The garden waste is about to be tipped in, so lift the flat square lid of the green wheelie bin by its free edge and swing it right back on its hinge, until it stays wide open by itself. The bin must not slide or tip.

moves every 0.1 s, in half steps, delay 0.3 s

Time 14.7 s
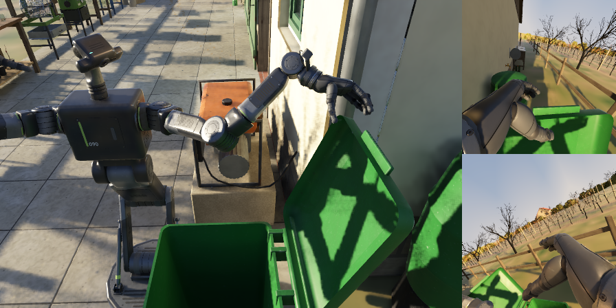C536 R353573451595526483491469405096t515488623i521606624m504606625r487607622l472604602e260626462 L579609443524565428403520485085t515503624i521403626m504403626r487403622l472403606e487635462

L390512518504508507500e458512464
L396516508502510503500e439500455
L402518499501512502500e420480450
L413518493500510500500e414478453
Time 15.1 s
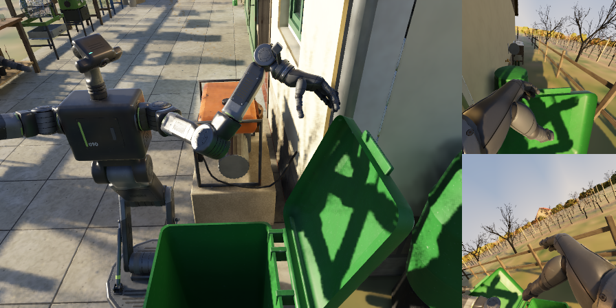C536 R354573451595526483491469405096t515488623i521606624m504606625r487607622l472604602e260626462 L557609448518569430402515490085t515504624i521403626m504403626r487403622l472403606e480637455

L432516491500508500500e424474465
L460510495e455482482
Le479492492
hold
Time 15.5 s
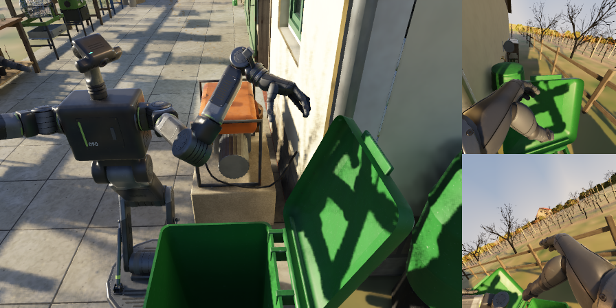C536 R353573451595526483491469405096t515488623i521606624m504606625r487607622l472604602e260626462 L537612448513569429401514496085t515504624i521403626m504403626r487403622l472403606e465636445

hold
hold
hold
hold
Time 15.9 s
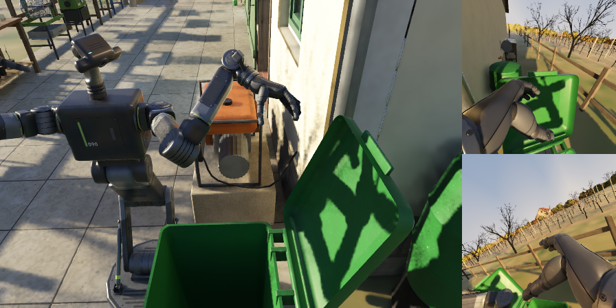C536 R353573451595526483491469405096t515488623i521606624m504606625r487607622l472604602e260626462 L532614448512570429401514498085t515504624i521403626m504403626r487403622l472403606e459633443

hold
hold
hold
hold
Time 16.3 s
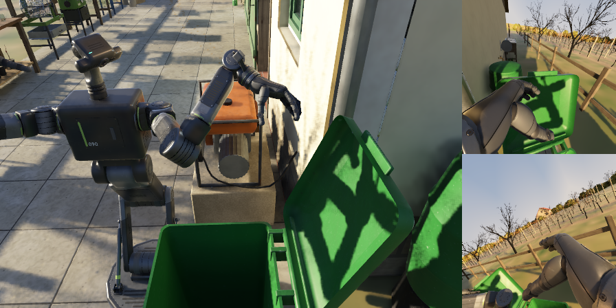C536 R353573451595526483491469405096t515488623i521606624m504606625r487607622l472604602e260626462 L532614448511570429401514498085t515504624i521403626m504403626r487403622l472403606e459633443

hold
hold
hold
hold
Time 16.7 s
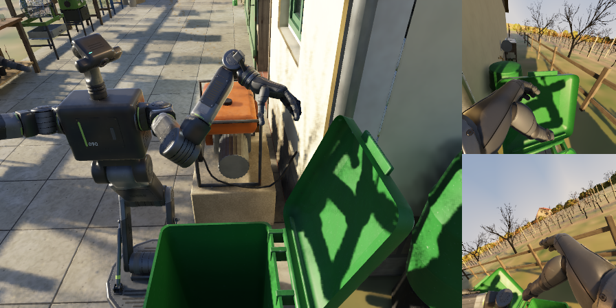C536 R353573451595526483491469405096t515488623i521606624m504606625r487607622l472604602e260626462 L532614448511570429401514498085t515504624i521403626m504403626r487403622l472403606e459633443

hold
hold
hold
hold
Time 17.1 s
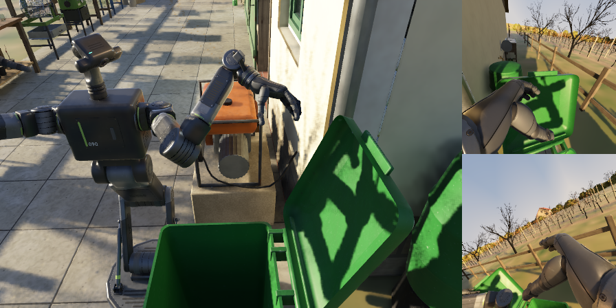C536 R353573451595526483491469405096t515488623i521606624m504606625r487607622l472604602e260626462 L532614448511570429401514498085t515504624i521403626m504403626r487403622l472403606e459633443

done
